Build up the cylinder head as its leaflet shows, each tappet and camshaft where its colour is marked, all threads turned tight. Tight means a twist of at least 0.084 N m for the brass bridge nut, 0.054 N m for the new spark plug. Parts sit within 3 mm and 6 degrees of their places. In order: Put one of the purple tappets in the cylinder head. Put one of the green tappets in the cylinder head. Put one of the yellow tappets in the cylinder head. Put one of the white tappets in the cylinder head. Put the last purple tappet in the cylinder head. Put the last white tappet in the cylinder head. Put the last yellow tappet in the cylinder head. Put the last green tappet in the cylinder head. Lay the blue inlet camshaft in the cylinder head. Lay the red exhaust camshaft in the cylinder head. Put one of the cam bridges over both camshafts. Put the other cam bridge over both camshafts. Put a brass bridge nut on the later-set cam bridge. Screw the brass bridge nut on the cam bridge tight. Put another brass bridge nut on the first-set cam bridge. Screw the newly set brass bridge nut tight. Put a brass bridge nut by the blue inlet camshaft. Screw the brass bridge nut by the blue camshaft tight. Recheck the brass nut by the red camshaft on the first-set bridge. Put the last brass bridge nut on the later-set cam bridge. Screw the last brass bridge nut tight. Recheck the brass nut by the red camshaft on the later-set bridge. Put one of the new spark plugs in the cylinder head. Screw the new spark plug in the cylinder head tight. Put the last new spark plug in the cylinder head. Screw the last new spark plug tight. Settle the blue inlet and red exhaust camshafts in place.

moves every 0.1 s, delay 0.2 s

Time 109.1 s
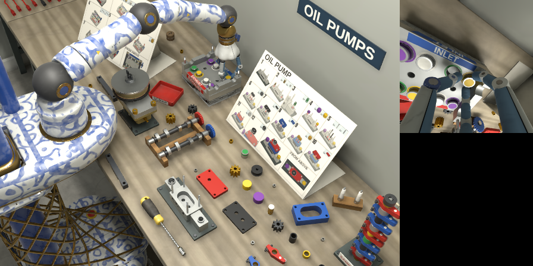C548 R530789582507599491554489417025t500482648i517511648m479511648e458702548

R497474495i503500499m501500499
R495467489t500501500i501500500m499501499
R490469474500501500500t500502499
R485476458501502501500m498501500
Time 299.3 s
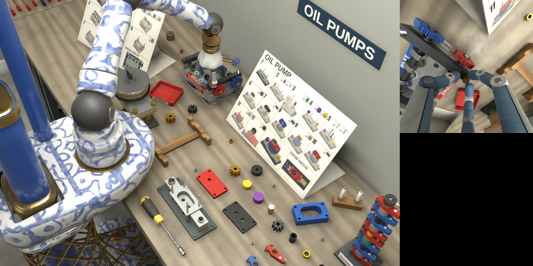C548 R513778560500600500428500430022t500477647i518503646m489512645e449672531

hold
Ri499500500
hold
hold
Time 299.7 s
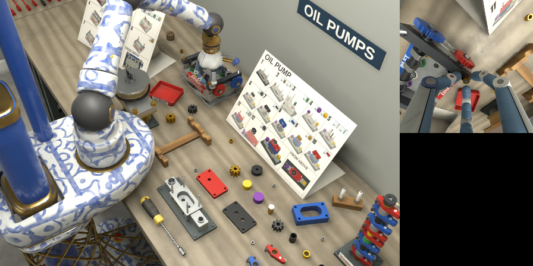C548 R513778560500600500429500430023t500481647i517509647m482510647e450671531

R500500500500499500500t500501500i499500500m501499500
R500500500500497500500e498502501
R500500500500490500500
R500499500500482500500
R501498500501476500500
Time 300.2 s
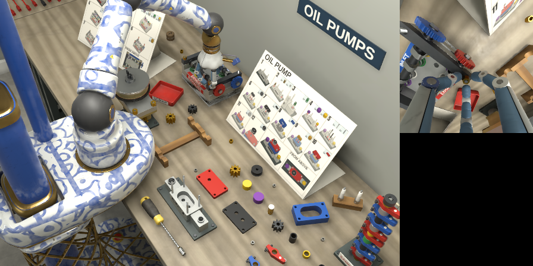C548 R513778560500600500432500427021t500482647i516509647m483509647e449672532

R500498500501473500500
R500499499500472500500
R500499500500471500500
R500500500500472500500
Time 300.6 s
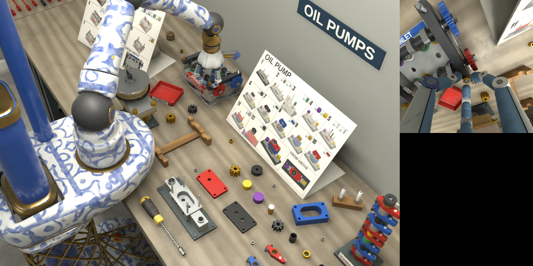C548 R513777560500600500463500407021t500482647i516509647m484509647e451670530

R500502500500474500500
R500502500501482500500
R500500500501490500500
R500499500500496500500
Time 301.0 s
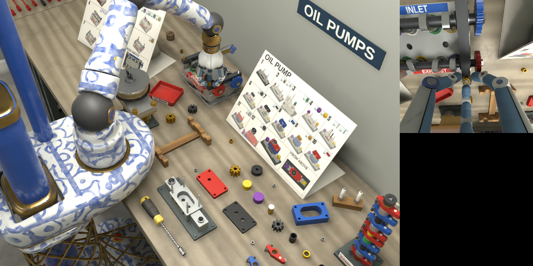C548 R513778561500600500503500400021t500482647i516509647m484509647e454668528

hold
hold
hold
R500500499t500505500i496497500m505497500
hold
